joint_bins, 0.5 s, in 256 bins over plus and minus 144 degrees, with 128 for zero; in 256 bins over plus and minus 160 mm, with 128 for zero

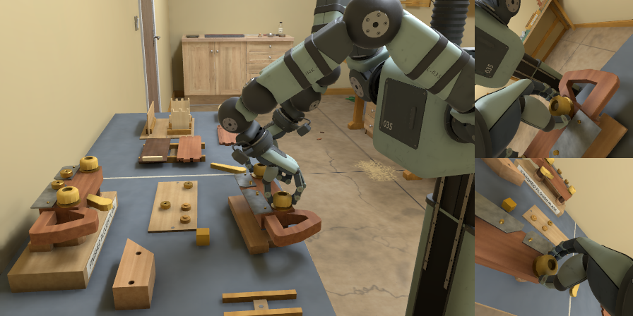R joints 154 -6 35 139 39 8 50, 402 -129 968, 0 0 -100, 94 -35 0, 33, tips 10 15 104, 20 62 105, 5 60 105, -9 36 47. L joints 131 -14 21 85 -14 -80 -151, 404 32 965, 1 -1 -100, 98 -18 1, 34, tips 14 -16 104, 20 -63 105, 5 -62 105, -9 -37 46. Torso joints 725. Base. Camera 675 746 1357, -22 -90 -37, -97 24 0

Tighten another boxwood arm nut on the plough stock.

127 127 130 127 132 124 133 127 127 120 128 128 132 128 128 132 128 128 128 128 129 125 126 128 126 127 124 130 129 135 128 128 123 128 128 123 128 128 128 128 128 128 128 128
